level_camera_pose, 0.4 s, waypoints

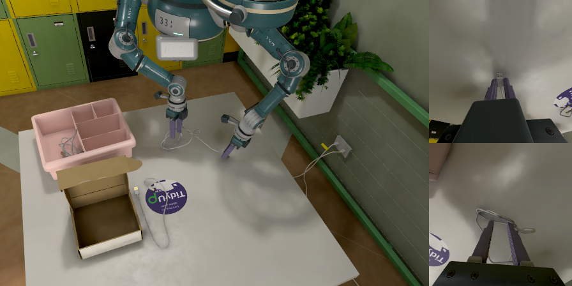R -56 961 951, 0 100 -1, 54 1 84, 30. L 142 984 876, -31 95 11, -35 -1 -94, 14. Camera 1762, 7 72 69, 99 -10 0
R486740488500600499554501584030 L536746469469595511465499406014

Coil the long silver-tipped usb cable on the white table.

R486736488500600500554500584016 L536746469469595511465499406000
